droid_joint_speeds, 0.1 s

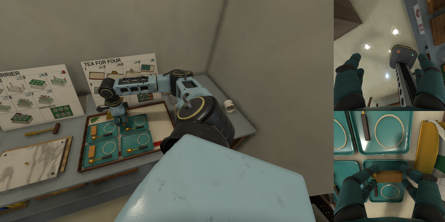R joints 47 63 -56 96 72 -87 79, 470 -351 853, 0 0 -100, 63 -78 0, 42, tips 19 -29 131, 19 29 131, -19 36 132, -19 -36 132. L joints 58 88 -44 130 -82 101 -35, 347 331 1032, 0 0 -100, 22 -98 0, 112, tips 19 66 131, 19 -66 131, -19 -66 131, -19 66 131. Torso joints 701. Base. Head -67 49. Camera 84 -72 1398, 26 -60 -75, -92 -40 0

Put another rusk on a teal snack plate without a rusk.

[-0.11, -0.01, -0.04, -0.05, -0.06, 0.14, -0.02, 0.62, 0.000, 0.000, 0.000, 0.000, 0.000, 0.000, 0.000, -0.010, -0.010, 0.000, 0.011, -0.001, 0.00, 0.00, 0.00, 0.00, 0.00, 0.00, 0.00, 0.00, 0.000, 0.000, 0.000, 0.000, 0.000, 0.000, 0.000, 0.000, 0.000, 0.000, 0.000, 0.000, 0.000, 0.000, 0.000, 0.00, 0.00, 0.00]
